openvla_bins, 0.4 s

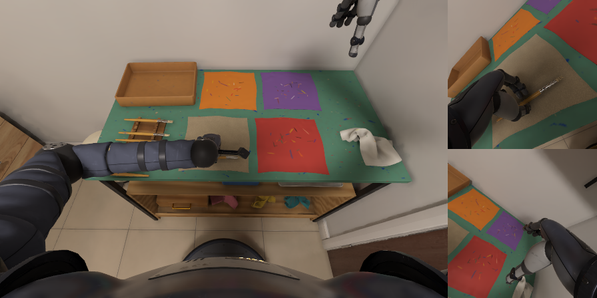R 262 -247 421, 0 53 85, 0 -85 53, 96, tips 15 -12 123, 21 106 124, 4 106 125, -13 107 122, -28 104 102. L -31 25 698, 0 53 85, -3 85 -53, 18, tips 15 -30 124, 24 -63 125, 6 -63 125, -10 -41 64, -22 -40 58. Base. Head 0 58. Camera 1404, 0 -53 -85

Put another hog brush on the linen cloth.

128 128 128 128 128 128 255 128 128 128 128 128 128 128 128 128 128 128 128 128 128 128 122 116 109 128 128 128 49 128 128 128 128 128 128 128 128 128 128 129 129 129 129 129 128 128 128 128 128
